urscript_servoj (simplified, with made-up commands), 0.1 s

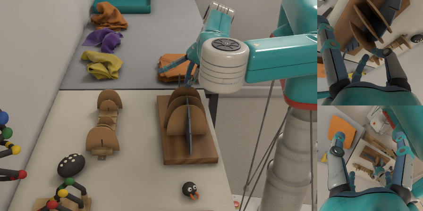R joints 122 47 -55 109 135 -104 11, 248 -80 440, 0 0 -100, 0 100 0, 126, tips 0 -73 123, 72 0 123, 0 72 123, -72 0 123. L joints 80 52 -68 128 72 -96 15, 407 167 169, 33 8 -94, -24 97 0, 10, tips 0 11 123, 94 0 110, 0 -12 123, -93 0 111. Torso joints 427. Camera 333 1101 682, 15 -83 -54, -98 -18 1
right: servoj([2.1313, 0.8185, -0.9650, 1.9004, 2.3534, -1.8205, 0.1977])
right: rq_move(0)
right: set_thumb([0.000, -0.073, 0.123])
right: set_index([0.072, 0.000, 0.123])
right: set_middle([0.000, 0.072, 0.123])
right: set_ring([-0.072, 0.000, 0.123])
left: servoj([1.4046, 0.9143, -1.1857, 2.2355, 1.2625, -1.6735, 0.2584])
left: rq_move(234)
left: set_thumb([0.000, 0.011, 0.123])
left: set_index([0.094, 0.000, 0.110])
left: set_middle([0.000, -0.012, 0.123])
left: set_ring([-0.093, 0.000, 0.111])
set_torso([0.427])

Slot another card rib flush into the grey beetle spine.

left: servoj([1.4043, 0.9099, -1.1858, 2.2586, 1.2636, -1.6824, 0.2830])
left: rq_move(251)
left: set_thumb([0.000, 0.006, 0.123])
left: set_index([0.096, 0.000, 0.109])
left: set_middle([0.000, -0.007, 0.123])
left: set_ring([-0.096, 0.000, 0.109])
